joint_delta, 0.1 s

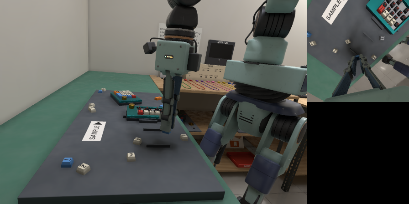R joints -36 45 -37 108 42 40 31, 498 64 88, 1 1 -100, -84 -55 -1, 13. Torso joints 409. Camera 748 374 253, -52 -80 -29, -85 52 10

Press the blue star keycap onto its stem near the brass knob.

R580475522526471483361487
